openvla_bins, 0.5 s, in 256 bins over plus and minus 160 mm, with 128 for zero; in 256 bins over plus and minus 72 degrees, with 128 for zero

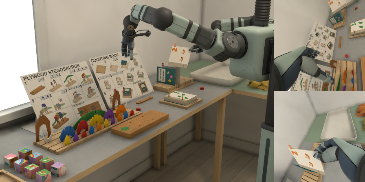R 338 -259 2285, -81 29 52, 57 15 80, 0, tips 12 35 104, 19 45 105, 5 45 104, -8 36 46. L -37 -172 1807, 0 96 29, 22 28 -93, 81, tips 13 10 103, 18 -89 104, 3 -89 105, -11 -90 102. Base. Camera 694, 0 -96 -30

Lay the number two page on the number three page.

125 184 70 100 118 151 0 128 128 128 128 128 128 128 128 128 128 128 128 128 128 128 128 128 128 255 128 128 128 128 128 128 128 128 128 128 128 128 128 128 128
